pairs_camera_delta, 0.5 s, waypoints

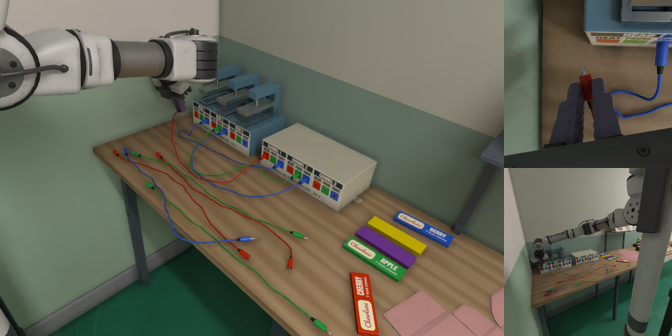R -240 -204 1211, 12 59 80, 86 34 -38, 10. Base. Camera 631, 6 -81 -58

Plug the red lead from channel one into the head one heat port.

position x=+20 y=+15 z=+11 rotation rx=-1.0 ry=+11.7 rz=+8.5 grip=-10 | base forward=+0 left=+0 turn_left=+0.0
